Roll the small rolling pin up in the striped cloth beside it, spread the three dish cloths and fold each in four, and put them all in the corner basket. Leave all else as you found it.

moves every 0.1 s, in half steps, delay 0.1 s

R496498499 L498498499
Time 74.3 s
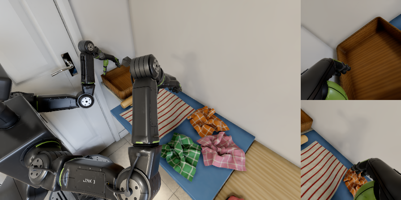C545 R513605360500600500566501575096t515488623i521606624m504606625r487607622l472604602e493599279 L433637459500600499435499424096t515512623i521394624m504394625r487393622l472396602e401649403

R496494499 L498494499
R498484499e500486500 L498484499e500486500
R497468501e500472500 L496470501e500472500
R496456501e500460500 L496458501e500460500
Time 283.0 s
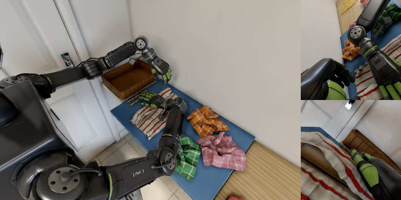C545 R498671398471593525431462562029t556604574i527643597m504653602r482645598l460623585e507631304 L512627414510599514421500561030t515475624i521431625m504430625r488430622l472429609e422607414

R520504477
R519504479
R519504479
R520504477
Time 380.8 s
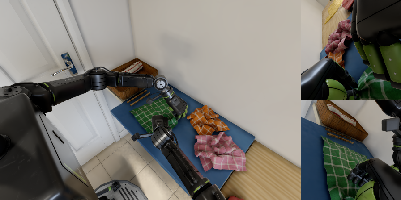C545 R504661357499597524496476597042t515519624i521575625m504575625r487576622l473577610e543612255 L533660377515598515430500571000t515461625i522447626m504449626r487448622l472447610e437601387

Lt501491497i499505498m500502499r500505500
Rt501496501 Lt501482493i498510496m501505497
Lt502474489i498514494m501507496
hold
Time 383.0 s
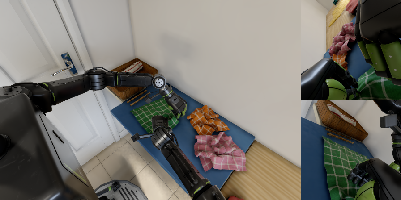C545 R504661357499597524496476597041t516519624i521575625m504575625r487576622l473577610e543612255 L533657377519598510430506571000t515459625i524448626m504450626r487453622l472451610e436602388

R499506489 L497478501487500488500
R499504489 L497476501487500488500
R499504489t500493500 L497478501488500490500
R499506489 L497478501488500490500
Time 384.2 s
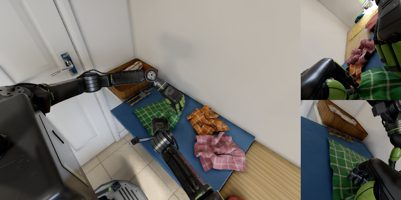C545 R504661353499597524496476597042t515518625i521575625m504575625r487576622l473577610e543612252 L533647378539592490434535567000t515459625i524448626m504450626r487453622l472451610e427607389

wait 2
Rt499494500
hold
R499506496 L503498497
R498506493 L508500494499498497500
L513502494497496497500
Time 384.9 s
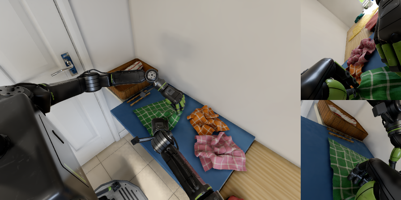C545 R504661353499597524496476597042t515518624i521575625m504575625r487576622l473577610e543612251 L534647378539591490434535567000t515459625i524448626m504450626r487453622l472451610e428607389

R496506492 L515504492496494494500
R495506490 L518502491494494494500
R495506490 L518504491494494494500
R494506492 L520502492496494494500
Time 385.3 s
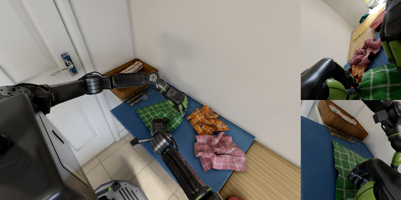C545 R504661352499597524496476597042t514518624i521575625m504575625r487576622l473577610e543612251 L537648376543590488433540563000t515459625i524448626m504450626r487453622l472451610e429609388

R494506492 L520502492496494494500
Rt502494501 L518502491496494494500
R496506492 L515504492496494494500
R496506492 L512502495497496495500
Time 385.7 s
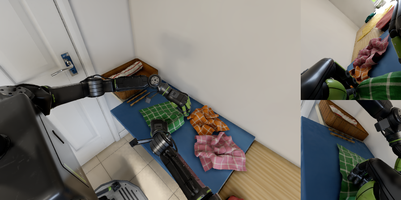C545 R503661351499597524495476597042t513519624i521575625m504575625r487576622l473577610e543613250 L542649374547587487432545558000t515459625i524448626m504450626r487453622l472451610e432612385

R496506492t503494501 L508500494
L506498496499498497500
hold
Rt504493500
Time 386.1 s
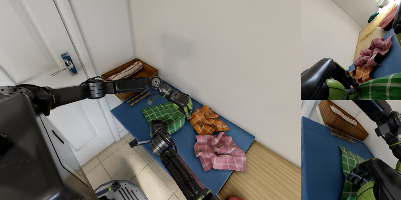C545 R503661351499597525495475597041t514519624i521575625m504575625r487576622l473577610e543613250 L544650374549586487432547556000t516459625i524448626m504450626r487453622l472451610e432613384

hold
hold
Rt504494501
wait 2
R497500495 L501500498499498497500
R496492494 L503502497496496494500
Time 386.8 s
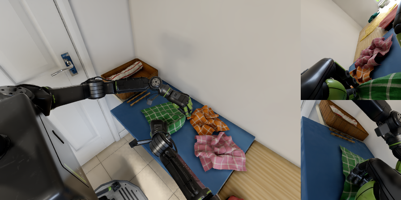C545 R503661351499597524495475597042t514519624i521575625m504575625r487576622l473577610e543613250 L544650374549586487432547556000t516459625i524448626m504450626r487453622l472451610e432613384

R496482494 L508506494490494491500
R497470495 L511508493487492488500
R500466494500502500500t498503499 L511512491485492487500
R501466492t497505499 L511510491487492488500
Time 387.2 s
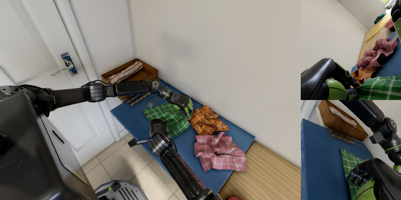C545 R503657350499597524496476597047t518513625i521575625m504575625r487576622l473577610e544611249 L546651373556581483433556549000t515459625i524448626m504450626r487453622l472451610e432619379

R504470489498506499500e510480501 L506510494488494490500
R509472484496512501500 L499508497492498493500
R511474480494516500500 L496508501493500496500
R511474480494516500500 L496506501494500494500
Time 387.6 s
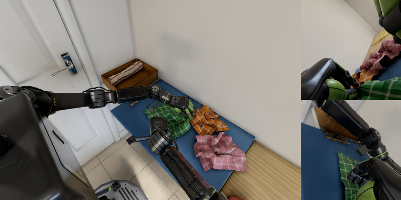C545 R504651347500598522502478598043t515517624i521575625m504575625r487576622l473577610e546608248 L547654372561576479435564542000t515459625i524448626m504450626r487453622l472451610e432623376

R511476480494516500500 L494508498494500494500
R511476480494516500500 L494508498493502496500
R510478482494514500500 L496506501495502496500
R510478482494512500500 L496506501495500496500
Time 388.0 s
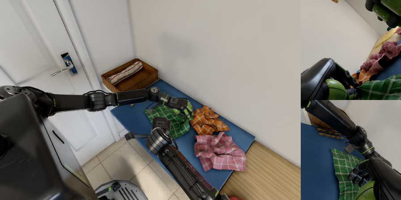C545 R507646343502598518514482597043t515518624i521575625m504575625r487576622l473577610e547606248 L547656372564573475438568539000t515459625i524448626m504450626r487453622l472451610e433625373

R509482486494512500500 L496506499495500496500
R506486489496510501500 L496504499
R502490494 L496500499498500499500
Li495514494
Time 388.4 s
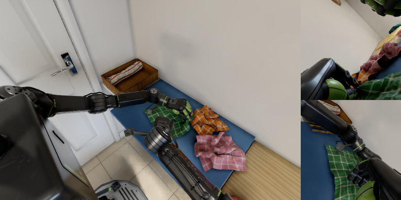C545 R509643340503599514522486597043t515518624i521575625m504575625r487576622l473577610e547604248 L546657372565570472440571537000t515459625i524448626m504450626r487453622l472451610e433627372

R499498497
hold
hold
hold
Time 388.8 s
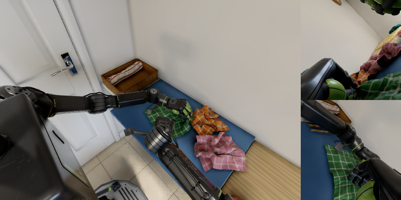C545 R509643340503599514522486597043t515518624i521575625m504575625r487576622l473577610e547604248 L546657372565570472440571537000t513458625i520447626m504450626r487453622l472451610e433627372

Lt504480492i500513495m501505497r500498500l500498500
Lt503494497i501501499m500495499r499490501l499493501
Lt502511499i500487500m500488500r499485500l498481501
Lt501517500i499484500m500485500r500483500l499482500
Lt501520500i499483499m500485499r501489499l501489499
Lt500511500i500493499m500491499r501491500l501494499
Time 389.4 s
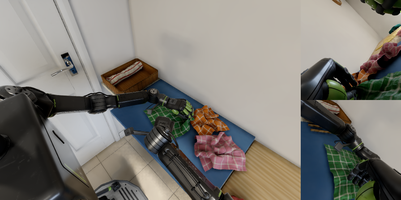C545 R509643340503599514522486597043t515518624i521575625m504575625r487576622l473577610e547604248 L546657372565570472440571537019t515470624i521434626m504437626r487437622l471433610e433627372

Lt500503500m500496500l501496499
Li500501500r500497500
hold
hold
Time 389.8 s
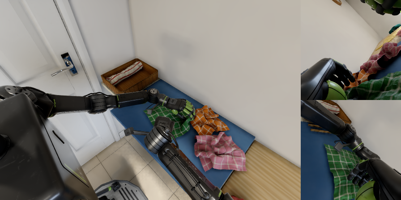C545 R509643340503599514522486597043t515518624i521575625m504575625r487576622l473577610e547604248 L546657372565570472440571537031t515476624i521430625m504430625r487430622l472428609e433627372

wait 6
L495484503503500505500t500506500i500494500m500494500r500494500l500494500
L490468505505498512500
L484454510507496517500e472464550
L477452512508494520500e468450559
